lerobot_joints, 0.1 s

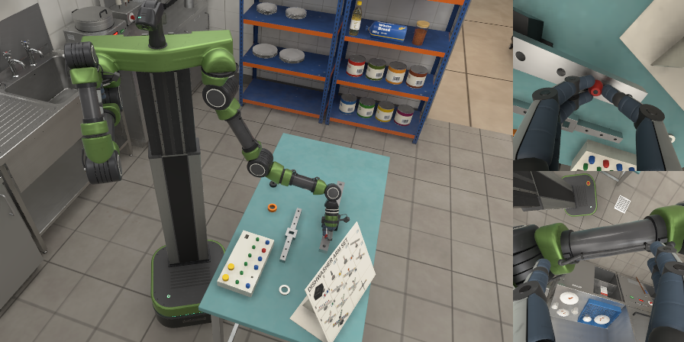R joints -4 81 128 -3 110 2, 253 -201 1659, 0 0 -100, 100 0 0, 126, tips 0 -75 146, 12 74 147, -12 74 147. L joints 64 22 61 39 -74 98, 369 670 944, -2 1 -100, 98 -17 -2, 9, tips 0 12 144, 12 -13 146, -12 -14 146. Torso joints 844. Base. Camera 1488 93 2451, -72 15 -68, 17 98 3
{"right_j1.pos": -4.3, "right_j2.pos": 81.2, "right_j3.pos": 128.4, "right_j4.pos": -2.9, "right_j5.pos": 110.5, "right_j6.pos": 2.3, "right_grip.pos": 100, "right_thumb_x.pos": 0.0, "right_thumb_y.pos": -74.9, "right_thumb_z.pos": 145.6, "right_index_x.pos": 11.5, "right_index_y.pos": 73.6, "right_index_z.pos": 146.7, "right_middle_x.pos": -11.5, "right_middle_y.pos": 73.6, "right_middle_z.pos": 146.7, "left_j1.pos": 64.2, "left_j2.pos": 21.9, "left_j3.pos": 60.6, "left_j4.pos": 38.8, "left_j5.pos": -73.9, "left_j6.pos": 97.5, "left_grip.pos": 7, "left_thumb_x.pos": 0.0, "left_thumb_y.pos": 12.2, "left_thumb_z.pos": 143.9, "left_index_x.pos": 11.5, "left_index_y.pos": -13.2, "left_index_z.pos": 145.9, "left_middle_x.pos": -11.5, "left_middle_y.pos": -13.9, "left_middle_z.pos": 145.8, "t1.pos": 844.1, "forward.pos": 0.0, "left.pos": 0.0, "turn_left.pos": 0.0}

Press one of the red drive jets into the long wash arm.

{"right_j1.pos": -4.4, "right_j2.pos": 81.2, "right_j3.pos": 128.4, "right_j4.pos": -3.0, "right_j5.pos": 110.5, "right_j6.pos": 2.4, "right_grip.pos": 100, "right_thumb_x.pos": 0.0, "right_thumb_y.pos": -74.8, "right_thumb_z.pos": 145.6, "right_index_x.pos": 11.5, "right_index_y.pos": 73.6, "right_index_z.pos": 146.8, "right_middle_x.pos": -11.5, "right_middle_y.pos": 73.6, "right_middle_z.pos": 146.8, "left_j1.pos": 64.3, "left_j2.pos": 22.1, "left_j3.pos": 60.2, "left_j4.pos": 38.8, "left_j5.pos": -73.8, "left_j6.pos": 97.3, "left_grip.pos": 0, "left_thumb_x.pos": 0.0, "left_thumb_y.pos": 4.2, "left_thumb_z.pos": 140.8, "left_index_x.pos": 11.5, "left_index_y.pos": -6.1, "left_index_z.pos": 143.9, "left_middle_x.pos": -11.5, "left_middle_y.pos": -6.9, "left_middle_z.pos": 143.8, "t1.pos": 844.0, "forward.pos": -0.1, "left.pos": 0.0, "turn_left.pos": 0.0}
